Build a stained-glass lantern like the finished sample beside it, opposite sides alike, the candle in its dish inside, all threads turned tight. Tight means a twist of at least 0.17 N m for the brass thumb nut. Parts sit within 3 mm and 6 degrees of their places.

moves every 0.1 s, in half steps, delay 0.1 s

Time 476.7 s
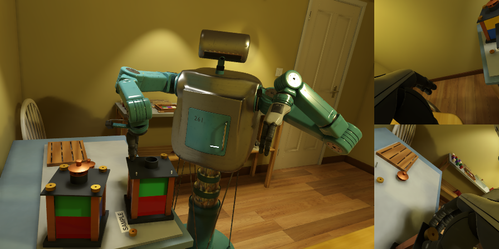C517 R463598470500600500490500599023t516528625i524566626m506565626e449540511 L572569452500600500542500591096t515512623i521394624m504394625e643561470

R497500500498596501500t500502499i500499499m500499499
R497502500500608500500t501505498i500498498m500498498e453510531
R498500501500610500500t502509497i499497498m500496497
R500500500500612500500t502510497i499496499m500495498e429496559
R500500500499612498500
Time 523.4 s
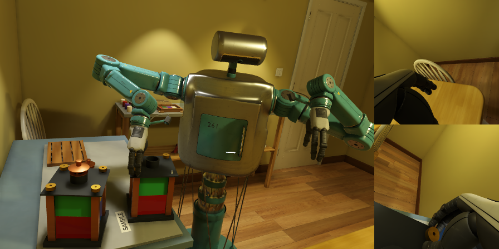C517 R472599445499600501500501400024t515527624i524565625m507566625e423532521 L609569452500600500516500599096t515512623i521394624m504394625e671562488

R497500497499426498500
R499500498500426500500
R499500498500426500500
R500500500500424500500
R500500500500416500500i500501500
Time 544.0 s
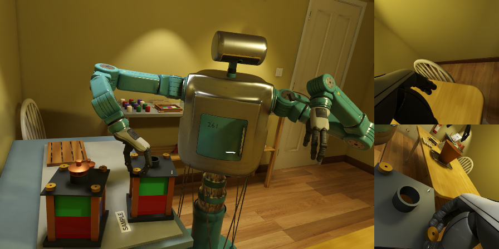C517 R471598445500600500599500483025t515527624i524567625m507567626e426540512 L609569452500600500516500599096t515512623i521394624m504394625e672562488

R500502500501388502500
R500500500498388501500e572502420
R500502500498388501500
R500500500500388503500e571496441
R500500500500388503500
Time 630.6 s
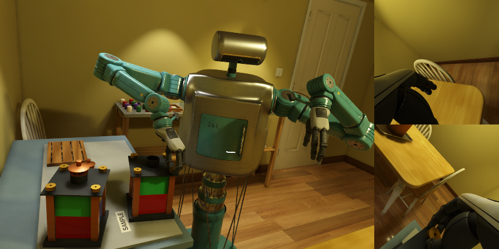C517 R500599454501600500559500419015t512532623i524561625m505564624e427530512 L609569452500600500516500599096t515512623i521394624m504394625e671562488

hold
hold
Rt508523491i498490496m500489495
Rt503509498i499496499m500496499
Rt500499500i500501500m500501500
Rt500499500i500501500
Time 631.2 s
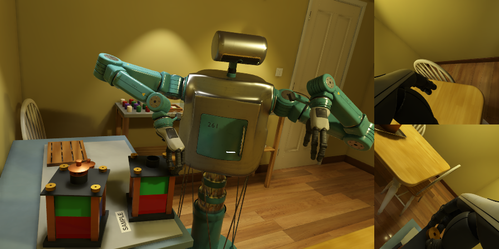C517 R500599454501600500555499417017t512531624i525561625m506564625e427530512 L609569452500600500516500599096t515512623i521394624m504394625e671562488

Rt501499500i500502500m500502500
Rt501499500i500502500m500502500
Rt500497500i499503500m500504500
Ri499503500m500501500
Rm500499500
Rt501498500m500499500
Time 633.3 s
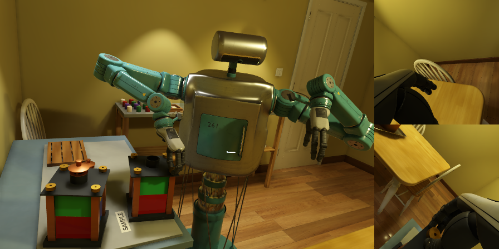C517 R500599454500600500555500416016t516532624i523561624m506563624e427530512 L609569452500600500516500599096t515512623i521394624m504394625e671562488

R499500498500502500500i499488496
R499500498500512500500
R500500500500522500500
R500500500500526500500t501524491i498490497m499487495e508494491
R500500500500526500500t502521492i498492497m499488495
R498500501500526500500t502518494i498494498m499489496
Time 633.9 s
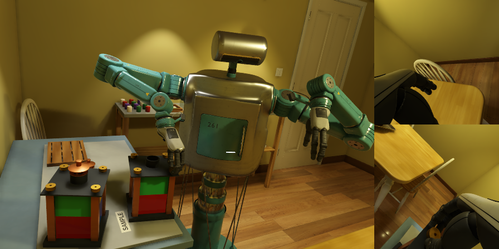C517 R500599454500600500544500410016t514532624i524560624m507564625e428530511 L609569452500600500516500599096t515512623i521394624m504394625e671562488

R498500501500526500500t504521492i498492497m499487495
R497500500500528500500t505524491i498491497m499485494
R497500500500526500500t506526489i498489496m499484493
R499500498501520502500m500484493
R499500498501514502500
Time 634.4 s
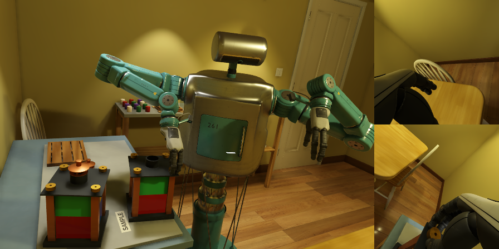C517 R500599454501600499521499402015t512533623i524561625m505565625e430530507 L609569452500600500516500599096t515512623i521394624m504394625e671563488

R497500500500510500500
R498500501500508500500
R498500501500510500500
R500500500500512500500
R500500500502516499500t509526490
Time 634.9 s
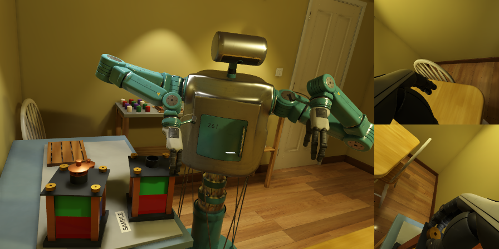C517 R500599454500600499511499401015t512533623i525561625m507565625e432530505 L609569452500600500516500599096t515512623i521394624m504394625e671563488

R498500501503520500500
R498500501501516502500
hold
hold
Rt508520493i497491497m499487495
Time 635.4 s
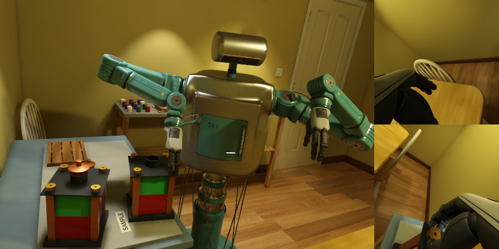C517 R500599454500600500499500400015t511533623i525561625m507565625e434529503 L609569452500600500516500599096t515512623i521394624m504394625e671563488

Rt503507498i499497499m500495498
Rt500499500i500501500m500501500
Rt500499500i500501500m500501500
Rt501498500i500502500m500501500
Rt501498500i500502500m500502500
Rt500496500i500503500m500503500
Rt500497500m500504500
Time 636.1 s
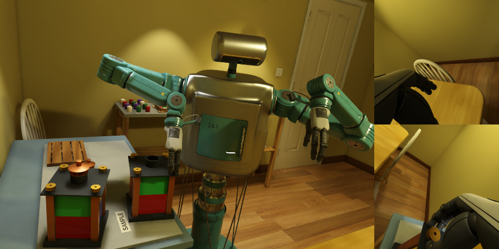C517 R500599454500600500499500400021t511530623i525564625m507567625e434529503 L609569452500600500516500599096t515512623i521394624m504394625e671563488

Ri500502500
hold
Ri500500499
Ri500499500m500501500
hold
R502496499t501495501i500504501m500505500
R500478500t503493501i499507500
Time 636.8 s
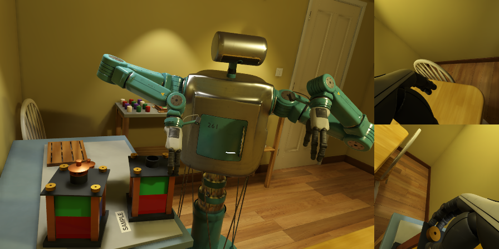C517 R500599454500600500499500400027t511527623i525566625m507571625e434529503 L609569452500600500516500599096t515512623i521394624m504394625e671563488

R500456500m500503500e499468514
R500428500t503496500i499504500m500499500
R500406500
R500400500
R500406500
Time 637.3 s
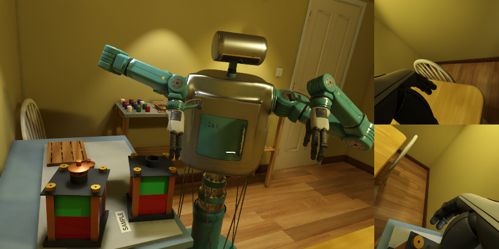C517 R500582454500600500499500400039t515520624i524573625m507574625e434521507 L609569452500600500516500599096t515512623i521394624m504394625e671562488

R500426500e504466520
R500448500e504474515
R502472499e504484507
hold
hold
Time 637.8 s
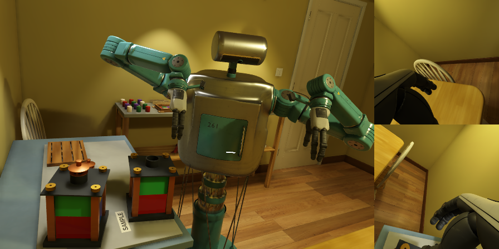C517 R500567454500600500499500400039t515520624i524573625m507574625e434514512 L609569452500600500516500599096t515512623i521394624m504394625e671562488

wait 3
R498500501
R494502502502500499500
R486504501505498496500
R476506502507496496500e479526512
R464506504512494495500e470540517
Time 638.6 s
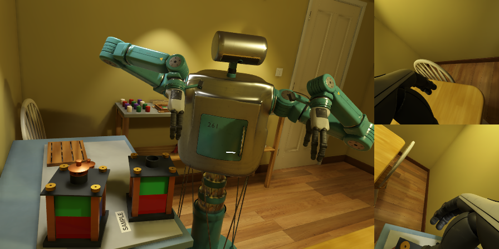C517 R498568454502600502500502400039t515520624i524573625m507574625e433515513 L609569452500600500516500599096t515512623i521394624m504394625e671562488

R452510508513494494500e465546526
R441514513514492491500e462550539
R429516517515490487500e460556552
R418520523515488487500e459566560
R408522529514488486500e463562572
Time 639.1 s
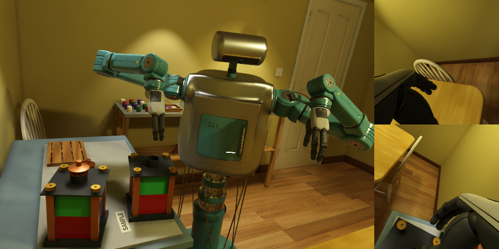C517 R483571458509598516508515401039t515519624i524573625m507574625e423527521 L609569452500600500516500599096t515512623i521394624m504394625e671562488

R398526540513488484500e468558586
R391526551507486484500e474554597
R388526562503486485500e487548607
R385522574500488487500e495538610
R384518585497488490500e506526614 Le500500500
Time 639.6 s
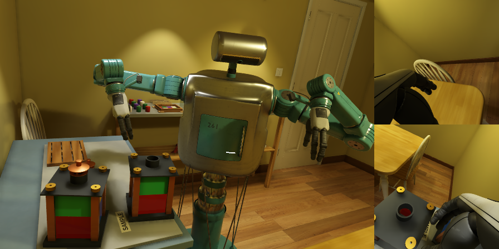C517 R455577471521595524522520405039t515519624i524573625m507574625e416543546 L609569452500600500516500599096t515512623i521394624m504394625e671562488

R386512594492490494500e519512617
R392506599489492499500e527496615
R399498601485492504500e534486604
R409488601484494508500e540476596
R420480597483494511500e544468585
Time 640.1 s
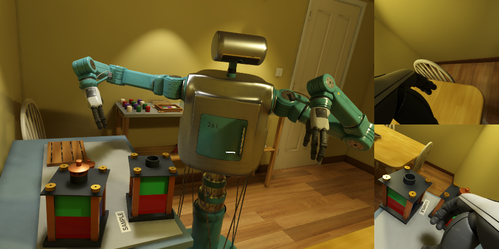C517 R426579497522596516530509405039t515519624i524573625m507574625e421545576 L609569452500600500516500599096t515512623i521394624m504394625e671562488

R430472591484494516500e547464576
R441468582487496519500e544462560
R452466573490496519500e542462548
R463468562491496518500e538466536
R473472546494496515500e530472527
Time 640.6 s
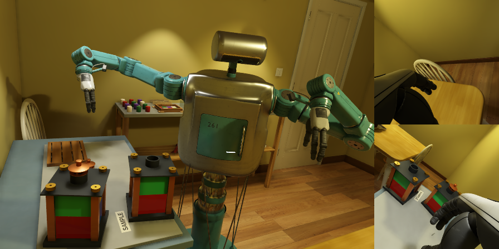C517 R409571519507600503533501406039t515519624i524573625m507574625e432536595 L609569452500600500516500599096t515512623i521394624m504394625e671562488

R481478531496498511500e521476516
R490486519498500507500e513486510
Re505496503
hold
hold
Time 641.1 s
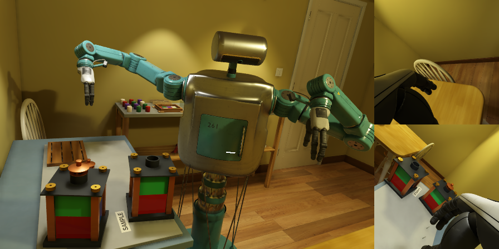C517 R405567524500600500534500406039t515519624i524573625m507574625e438531600 L609569452500600500516500599096t515512623i521394624m504394625e671563488

R500500500
R500502500
R500520500500498500500
R500544500
R500574500
R500598500
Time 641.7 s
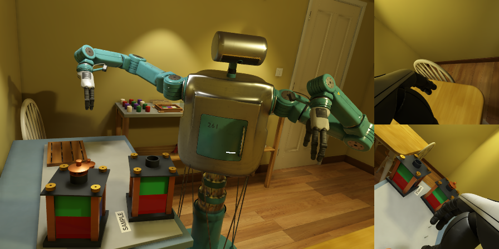C517 R405574524500600500535500406039t515519624i524573625m507574625e437532600 L609569452500600500516500599096t515512623i521394624m504394625e671563488

R500612500
R500618500
R500620500
R500620500
R500614500
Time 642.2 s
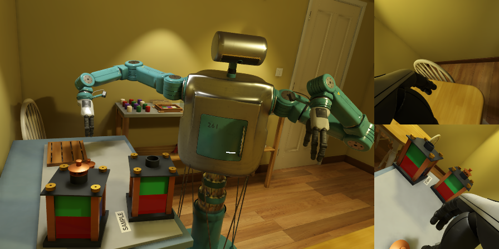C517 R405605524500600500535500406039t515519624i524573625m507574625e436540600 L609569452500600500516500599096t515512623i521394624m504394625e671563488

R500602500
R500580500
R498556501
R500530500
hold
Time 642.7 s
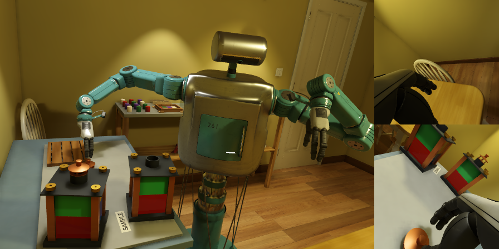C517 R405627524500600500535500406039t515519624i524573625m507574625e432547596 L609569452500600500516500599096t515512623i521394624m504394625e671563488

R501500502
hold
hold
hold
R500516497t500505500i500496500m500495500
R500534497
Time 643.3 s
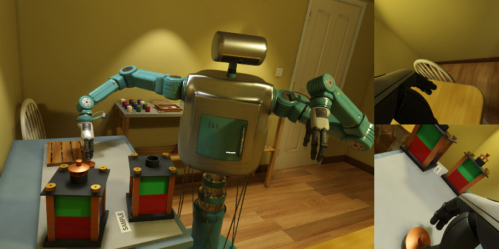C517 R405627524500600500535500406039t515519624i524573625m507574625e432548596 L609569452500600500516500599096t515512623i521394624m504394625e671563488

R499536498498502501500i500496500m500495500
R500528500t500504500i500496500m500495500
R501516502i500496500m500495500
Rt500503500i500496500m500495500
R500500500t500503500i500496500m500495500
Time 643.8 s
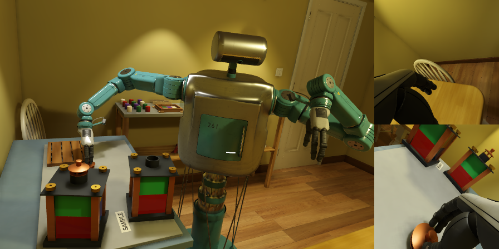C517 R405634524500600500534500406026t515526624i524567625m507566625e431551595 L609569452500600500516500599096t515512623i521394624m504394625e671563488

Rt500504500i500495500m500495500
Rt500504500i500495500m500495500
Rt500504500i500495500m500495500
Rt500504500i500495500m500495500
Rt500499500i500495500m500499500
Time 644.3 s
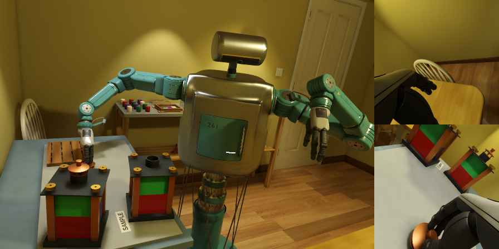C517 R405634524499600500534500406014t515530624i524560625m507559626e431551595 L609569452500600500516500599096t515512623i521394624m504394625e671563488

Ri500495500
Rt500506498i499498499m499496498
Rt501514496i499497498m499493497
hold
Rt501511497
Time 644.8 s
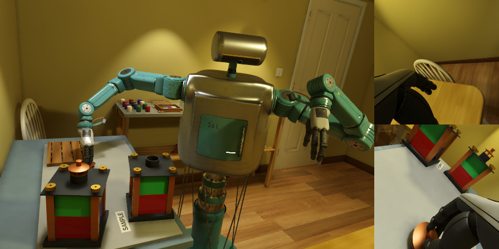C517 R405634524499600500534500406009t515532624i524556625m506556625e431551595 L609569452500600500516500599096t515512623i521394624m504394625e671563488

Ri499495498
hold
R500496500
R500476500
R503452497500498500500
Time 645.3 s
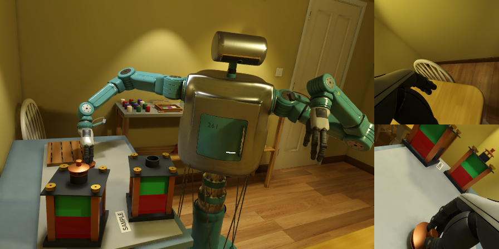C517 R405634524499600500534500406007t515534623i524556625m506555625e431550595 L609569452500600500516500599096t515512623i521394624m504394625e671563488

R514426489499494498500
R528408477500490497500t500511497m500495498
R545404463502482499500t501512496i498495498m500494497
R560410450500476500500t501513496i498494498m500493497
R571420441500472500500
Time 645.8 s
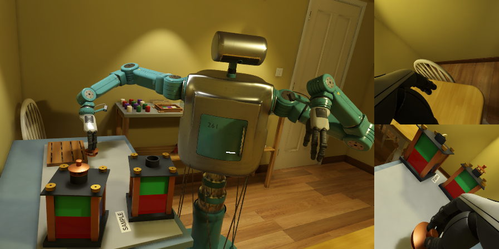C517 R411614519500600500542500409007t515534623i524556625m507555625e433543597 L609569452500600500516500599096t515512623i521394624m504394625e671563488

R577430436500470500500m499493497
R580438434499468498500i499493498
R583444431499466498500
R586448429499464498500
R588450427499464498500
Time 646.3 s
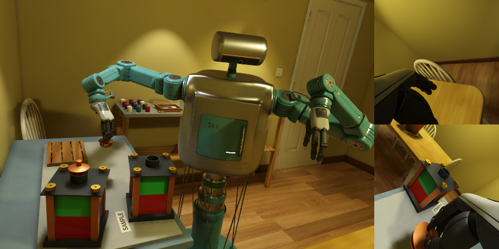C517 R432596503500600500565500424007t516534624i524556625m506555625e427540588 L609569452500600500516500599096t515512623i521394624m504394625e671563488

R588454427500466500500
R589458429500466500500
R591460428500464497500
R591460425500464497500
R590464423499464498500t500514496
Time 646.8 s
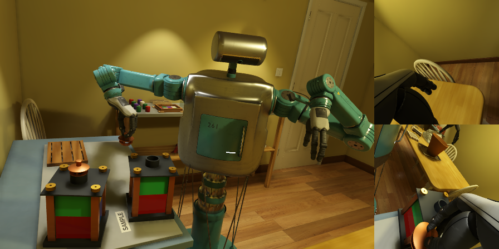C517 R456583484500600500587500450007t516534624i524556625m506555625e416545561 L609569452500600500516500599096t515512623i521394624m504394625e671563488

R591468425497464500500e507512357
R588482430500466500500e518506368
R577498439500470500500
R548520461500482500500
R520534483499492498500
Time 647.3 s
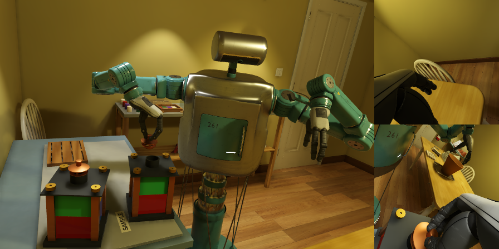C517 R479577465500600501598500480006t515534624i524556625m506555625e419548525 L609569452500600500516500599096t515512623i521394624m504394625e671562488

R503526497
hold
hold
hold
R501506502
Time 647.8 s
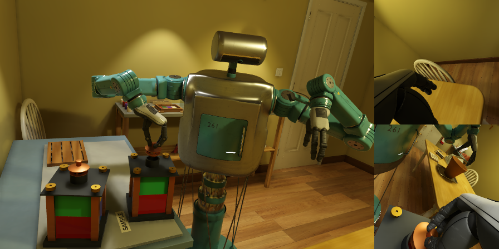C517 R482582463501600500599499483006t515534624i524556625m506555625e420550522 L609569452500600500516500599096t515512623i521394624m504394625e671562488

R503514500
R502520499
R500518500
R497516503495500497500
R495514504492500494500
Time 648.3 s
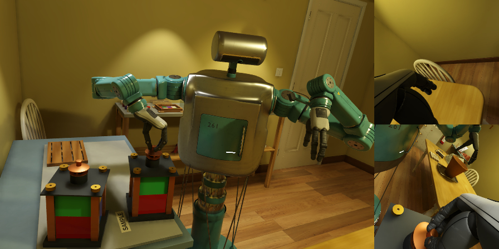C517 R482586463501600500599499483006t515534624i524556625m506555625e420552522 L609569452500600500516500599096t515512623i521394624m504394625e671562488

hold
hold
hold
Rt500507498i499497499m500497499
Rt501500500i500500501m500500501
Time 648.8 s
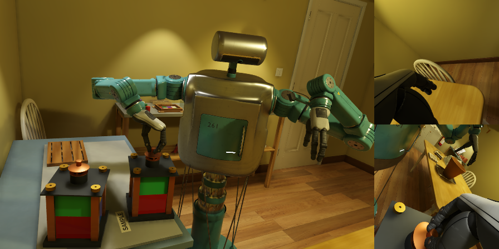C517 R482587463504600497598496483006t515534624i524556625m506555625e419552525 L609569452500600500516500599096t515512623i521394624m504394625e671562488

Rt500499500i500501500m500501500
Rt500499500i500501500m500502500
Rt500499499i500502499m500503499
Rt500498500i500503500m500503500
R500498500t500491500i500511499m500512500
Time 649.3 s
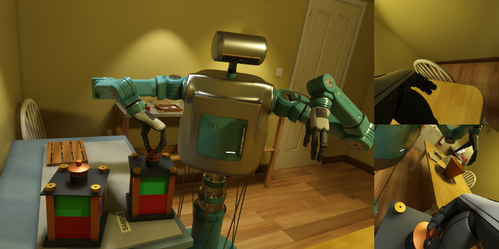C517 R482587463504600497598496483012t515532624i524559625m506558625e419552525 L609569452500600500516500599096t515512623i521394624m504394625e671562488

R500494500499500498500t500487500i500515500m500516500
R500478500t500483500i500518500m500519500
R500456500t500482500i500517500m500518500
R502426499t500481500i500517500m500518500
R503406503t500481500i500517500m500517500
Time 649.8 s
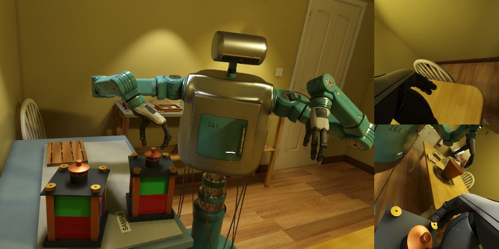C517 R482581463504600496598495483056t515511624i524581625m506582625e419551525 L609569452500600500516500599096t515512623i521394624m504394625e671562488

R517402520t500482499i500518500m500517500e506460485
R533412540t500486499i500515499m500516500
R548444561
R556480571i500504499
R547498560
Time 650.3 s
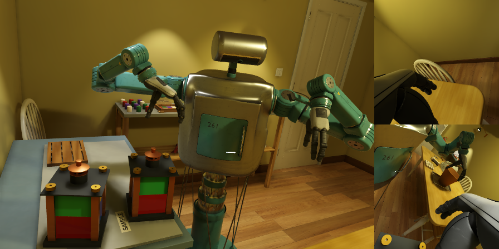C517 R489560473504600496598496483096t515488623i524605625m506605625e420543523 L609569452500600500516500599096t515512623i521394624m504394625e671562488

R533500543502500499500
R518500522
hold
hold
hold
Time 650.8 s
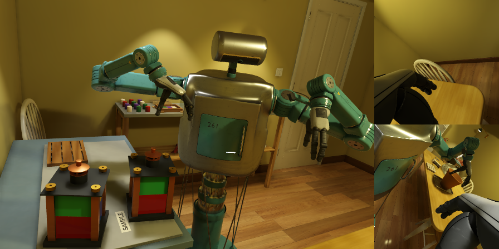C517 R495560481504600496598495483096t515488623i524606624m506606625e419543525 L609569452500600500516500599096t515512623i521394624m504394625e671562488

hold
hold
hold
hold
hold
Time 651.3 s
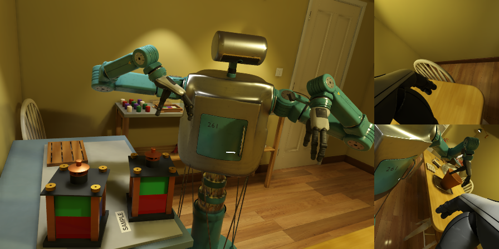C517 R495560481504600497598495483096t515488623i524606624m506606625e419543525 L609569452500600500516500599096t515512623i521394624m504394625e671562488

hold
hold
hold
hold
hold
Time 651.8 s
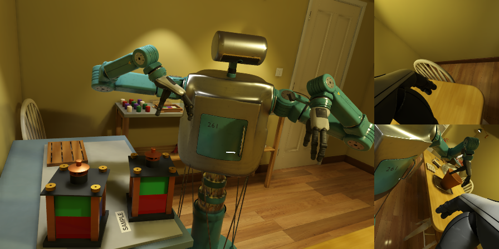C517 R495560481504600497598495483096t515488623i524606624m506606625e419543525 L609569452500600500516500599096t515512623i521394624m504394625e671562488

done
